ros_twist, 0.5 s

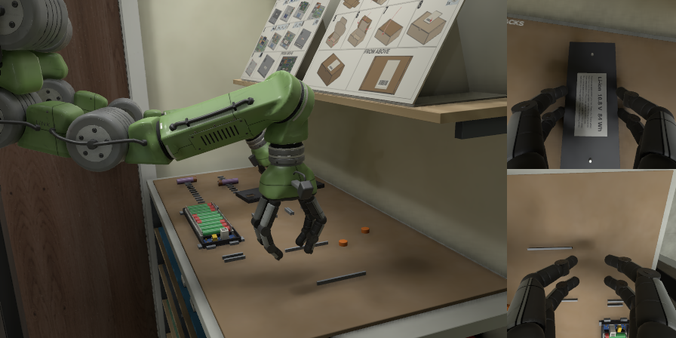R 464 -346 944, -1 0 -100, -100 0 1, 39, tips 19 -28 146, 18 28 146, -18 27 147, -18 -28 147. L 665 176 892, 49 7 -87, 14 -99 0, 70, tips 18 43 146, 18 -43 146, -18 -49 147, -18 49 146. Base. Camera 183 -1042 1279, 29 92 -25, 95 -32 -5

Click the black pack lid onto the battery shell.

right_twist: {linear: {x: 0.000, y: 0.000, z: 0.000}, angular: {x: 0.00, y: 0.00, z: 0.00}}
right_gripper: {position: 0.040}
right_thumb: {thumb_x: 0.000, thumb_y: 0.000, thumb_z: 0.000}
right_index: {index_x: 0.000, index_y: 0.000, index_z: 0.000}
right_middle: {middle_x: 0.000, middle_y: 0.000, middle_z: 0.000}
right_ring: {ring_x: 0.000, ring_y: 0.000, ring_z: 0.000}
left_twist: {linear: {x: -0.045, y: -0.033, z: 0.067}, angular: {x: -0.05, y: 0.07, z: 0.29}}
left_gripper: {position: 0.070}
left_thumb: {thumb_x: 0.000, thumb_y: 0.000, thumb_z: 0.000}
left_index: {index_x: 0.000, index_y: 0.000, index_z: 0.000}
left_middle: {middle_x: 0.000, middle_y: 0.011, middle_z: -0.001}
left_ring: {ring_x: 0.000, ring_y: -0.012, ring_z: -0.002}
cmd_vel: {linear: {x: 0.000, y: 0.000}, angular: {z: 0.000}}
